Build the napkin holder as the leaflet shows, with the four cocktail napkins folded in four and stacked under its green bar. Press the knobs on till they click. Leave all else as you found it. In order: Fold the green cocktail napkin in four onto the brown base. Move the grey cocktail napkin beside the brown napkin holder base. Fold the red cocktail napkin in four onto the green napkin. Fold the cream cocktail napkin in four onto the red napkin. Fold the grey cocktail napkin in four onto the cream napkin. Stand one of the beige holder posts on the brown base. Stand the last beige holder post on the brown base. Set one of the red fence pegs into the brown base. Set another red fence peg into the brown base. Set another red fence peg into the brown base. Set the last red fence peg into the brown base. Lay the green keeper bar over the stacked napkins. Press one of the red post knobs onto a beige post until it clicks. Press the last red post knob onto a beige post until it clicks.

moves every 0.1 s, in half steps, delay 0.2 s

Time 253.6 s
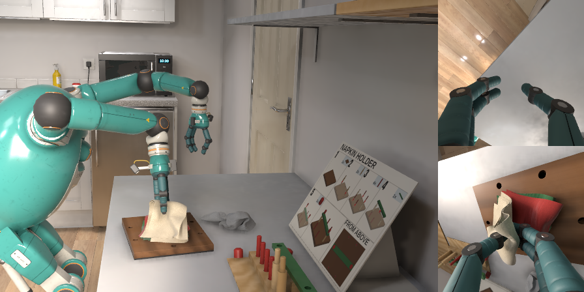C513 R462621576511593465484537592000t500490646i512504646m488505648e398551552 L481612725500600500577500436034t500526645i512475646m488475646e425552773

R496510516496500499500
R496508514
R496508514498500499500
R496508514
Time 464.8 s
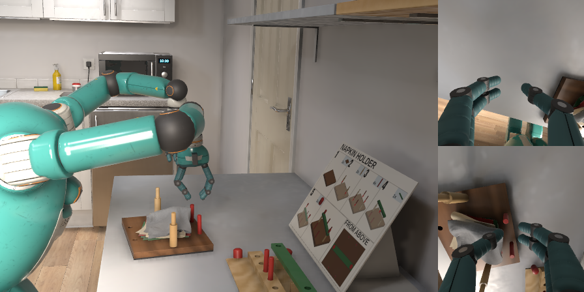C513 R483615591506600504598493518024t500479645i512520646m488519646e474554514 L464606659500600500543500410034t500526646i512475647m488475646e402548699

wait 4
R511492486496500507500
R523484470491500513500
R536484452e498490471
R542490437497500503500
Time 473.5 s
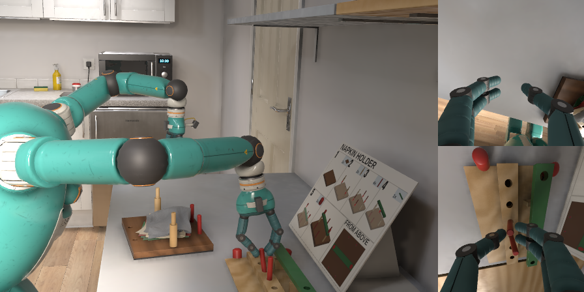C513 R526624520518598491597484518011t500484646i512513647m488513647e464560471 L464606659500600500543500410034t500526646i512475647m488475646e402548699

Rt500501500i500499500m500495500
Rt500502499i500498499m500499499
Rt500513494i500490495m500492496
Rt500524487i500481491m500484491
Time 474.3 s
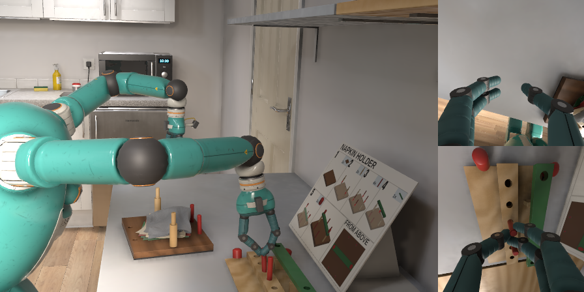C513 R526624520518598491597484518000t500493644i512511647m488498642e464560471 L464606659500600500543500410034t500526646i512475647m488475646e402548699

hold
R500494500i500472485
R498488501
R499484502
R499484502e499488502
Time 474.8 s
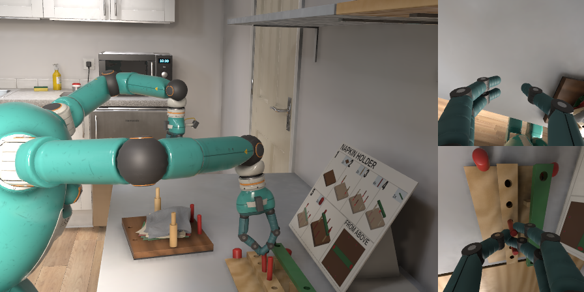C513 R526623520518598491597484518000t500493644i512511647m488497642e464560471 L464606659500600500543500410034t500526646i512475647m488475646e402548699

R499482502e499486502
R499478502
R493474511502500501500
R487470520507498502500
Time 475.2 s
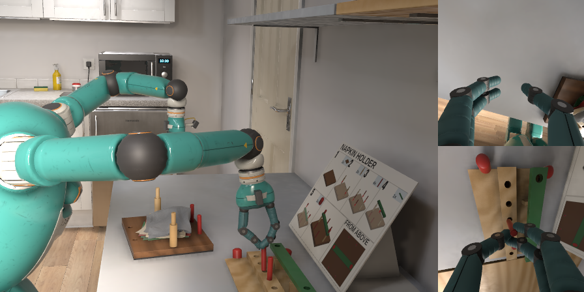C513 R525619520518598491597484518000t500493644i512511647m488497642e463558471 L464606659500600500543500410034t500526646i512475647m488475646e402548699

R483466526509498503500
R477466530509500503500
R470468534509500503500
R465472537507500504500
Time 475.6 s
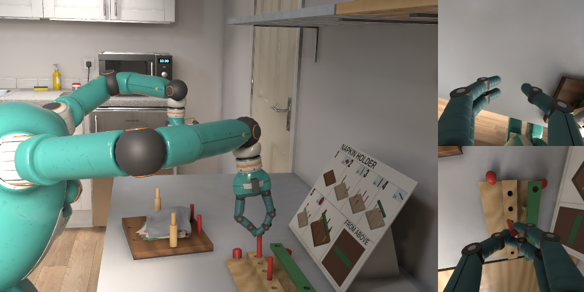C513 R522613525516599496597485518000t500493644i512511647m488497642e463556471 L464606659500600500543500410034t500526646i512475647m488475646e402548699

R461474543507500502500
R457474546507500502500
R451478546507498502500t500523486i500471484e497484503
R445480548507498504500e497484503
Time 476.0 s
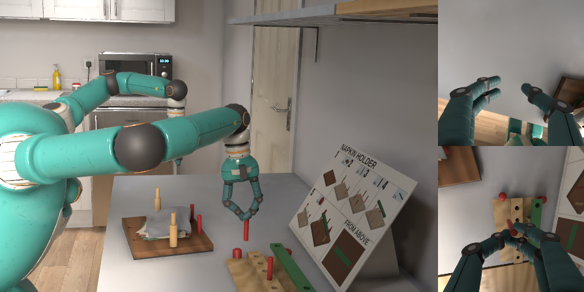C513 R513606535514599502597486517000t500493644i512511647m488497642e462553472 L464606659500600500543500410034t500526646i512475647m488475646e402548699

R437486548505500503500e500488506
R427490549e500486508
R419496549
R415498550
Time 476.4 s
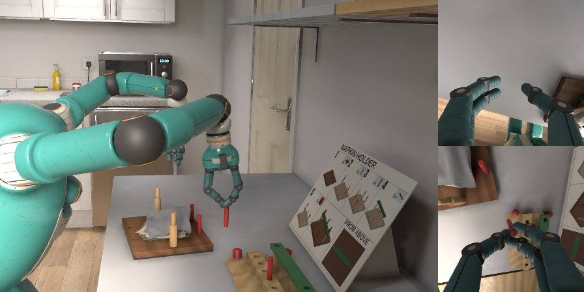C513 R502603544513599506598486517000t500493644i512511647m488497642e462551472 L464606659500600500543500410034t500526646i512475647m488475646e402548699

R413500551
R413500551
R413498551
R415498550e513480544
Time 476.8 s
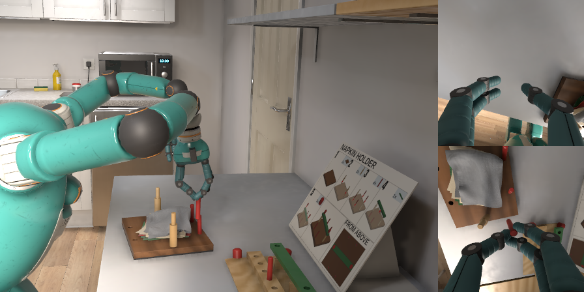C513 R481603556513599505598486517000t500493644i512511647m488497642e464548478 L464606659500600500543500410034t500526646i512475647m488475646e402548699

R413498551502500501500e513480550
R412500549e512480555
R412500549e511478566
R415500550
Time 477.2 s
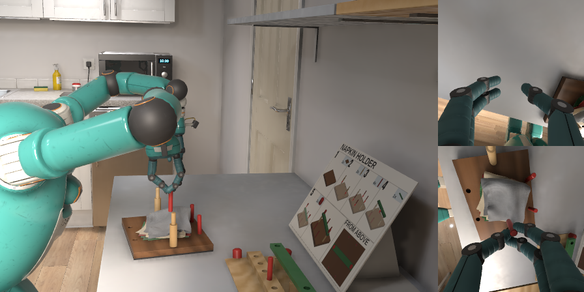C513 R464602566513599506598486517000t500493644i512511647m488497642e467545486 L464606659500600500543500410034t500526646i512475647m488475646e402548699

R420502547
R428506538
R441512528
R458520519t500522487i500470483
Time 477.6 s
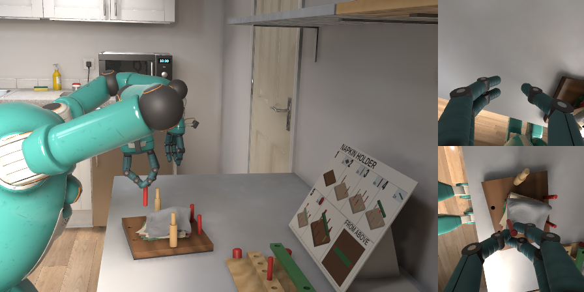C513 R445603577513599506598486517000t500493644i512511647m488497642e469539505 L464606659500600500543500410034t500526646i512475647m488475646e402548699

R472526510
R480530504
R488532501
R494532502
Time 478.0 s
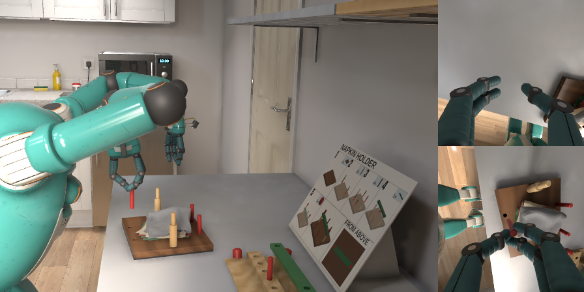C513 R438608579513599506598486517000t500493644i512511647m488497642e470540513 L464606659500600500543500410034t500526646i512475647m488475646e402548699

R496534501
R498532501
R500520500
hold
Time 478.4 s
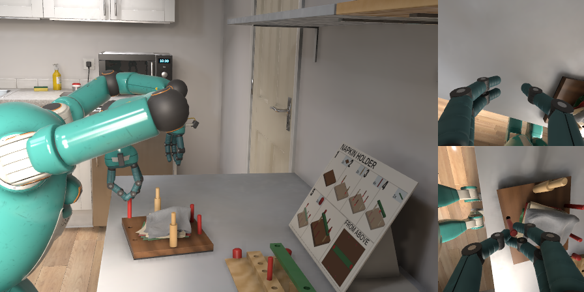C513 R437615579513599506598486517000t500493644i512511647m488497642e471543515 L464606659500600500543500410034t500526646i512475647m488475646e402548699

Re498492499
R500500500
hold
R500502500
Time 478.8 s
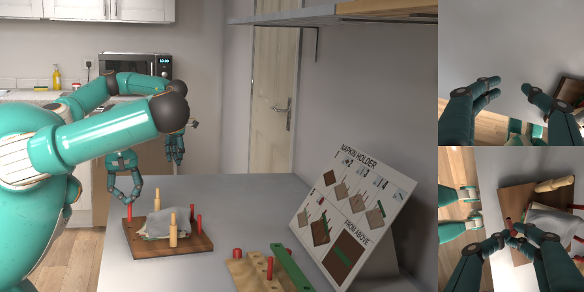C513 R437616579513599506598486517000t500493644i512511647m488497642e471544515 L464606659500600500543500410034t500526646i512475647m488475646e402548699

R500506500
R499510498501500498500
R499512498
R500512500t500522488i500469482
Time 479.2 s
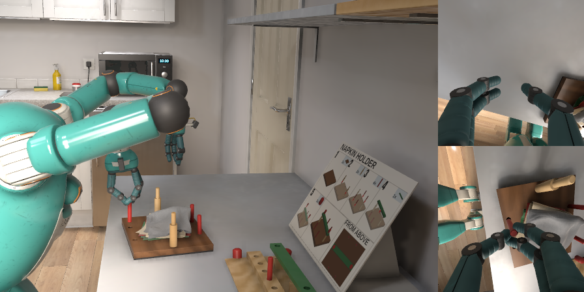C513 R437617579513599506598486517000t500493644i512511647m488497642e471544515 L464606659500600500543500410034t500526646i512475647m488475646e402548699

R500510500499500498500
R500510500
R500506500501500498500
hold
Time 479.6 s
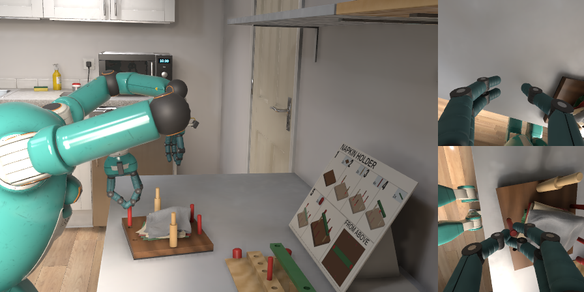C513 R437620579515599506597484517000t500492644i512511647m488497641e472546517 L464606659500600500543500410034t500526646i512475647m488475646e402548699

hold
R501500498
hold
R502502499
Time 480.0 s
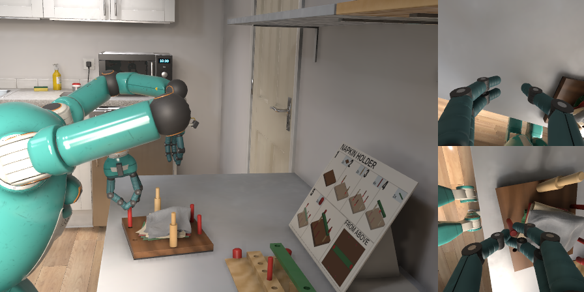C513 R437620579515599507597484517000t500492644i512511647m488497641e472546517 L464606659500600500543500410034t500526646i512475647m488475646e402548699

R500504500
R500506500
R500506500
R500506500
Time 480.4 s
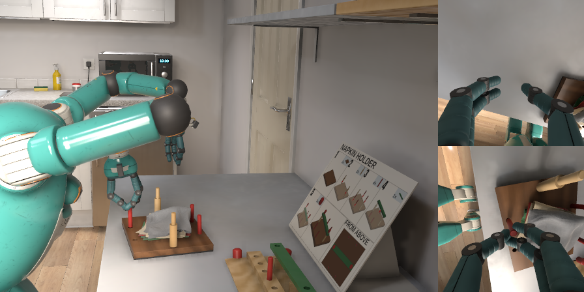C513 R437621579516599507597484517000t500492644i512511647m488497641e472546516 L464606659500600500543500410034t500526646i512475647m488475646e402548699

R500506500
R499508498
R499508498
R500508500
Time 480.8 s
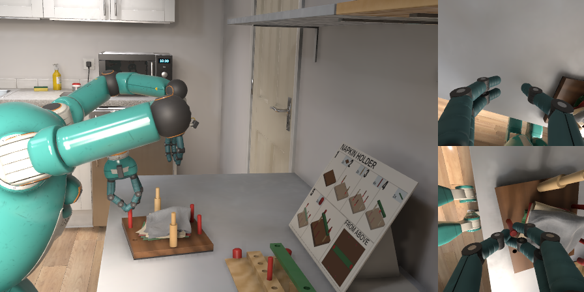C513 R437622579516599507597483517000t500493644i512511647m488497641e472547517 L463606659500600500543500410034t500526646i512475647m488475646e402548699

hold
hold
hold
R501508498t500522488i500469481
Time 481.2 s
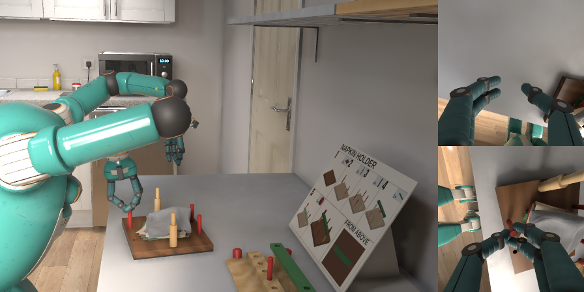C513 R437622579516599507597483517000t500493644i512511647m488497641e472547517 L463606659500600500543500410034t500526646i512475647m488475646e402548699

R501510498
R499510498
R499512498
hold
R501512498
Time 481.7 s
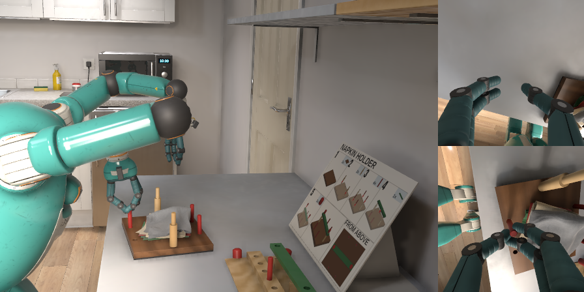C513 R437623579516598507597483517000t500493644i512511646m488497641e472548517 L463606659500600500543500410034t500526646i512475647m488475646e402548699

R501514498
R499514498
R500514500
hold
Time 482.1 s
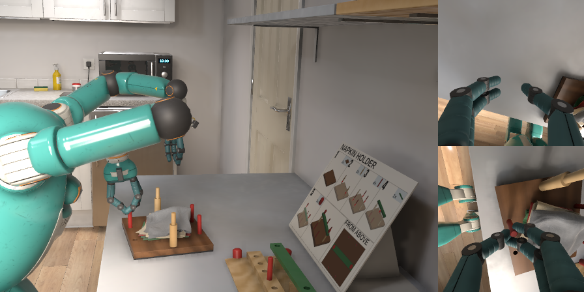C513 R437623579516598507597483517000t500493644i512510646m488497641e472548517 L463606658500600500543500410034t500526646i512475647m488475646e402548699

R502512499t500526483i500476488
Rt500524484i500488495m500487493
R502504499
hold
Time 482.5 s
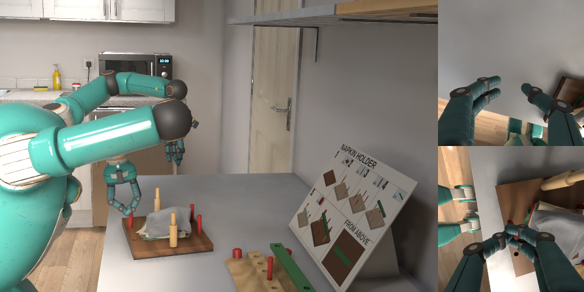C513 R437625579515599507597484517000t500496643i512498641m488498642e473549517 L463606659500600500543500410034t500526646i512475647m488475646e402548699

Ri500510504
Ri500514503
Ri500514503
Ri500514502
Ri500516503
